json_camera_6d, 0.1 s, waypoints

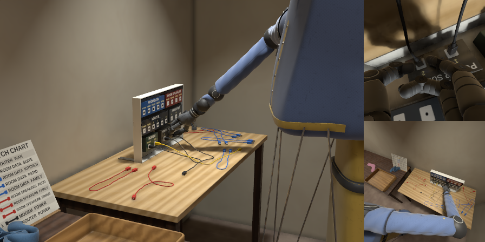R -58 70 2577, -67 60 43, -63 -16 -76, 1, tips 0 -31 165, 15 12 176, -15 -25 119. Base. Camera 1573, 0 -97 -23
{"arm": {"position": [-0.058, 0.070, 2.577], "rotation": [0.384, 0.783, -0.490, -0.634, -0.162, -0.756], "gripper": 0.001, "thumb": [0.000, -0.031, 0.165], "index": [0.015, 0.012, 0.176], "middle": [-0.015, -0.025, 0.119]}, "base": [0.000, 0.000, 0.000]}

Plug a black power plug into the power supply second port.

{"arm": {"position": [-0.062, 0.069, 2.578], "rotation": [0.383, 0.781, -0.492, -0.633, -0.166, -0.756], "gripper": 0.003, "thumb": [0.000, -0.030, 0.165], "index": [0.015, 0.015, 0.180], "middle": [-0.015, -0.025, 0.119]}, "base": [0.000, 0.001, 0.000]}
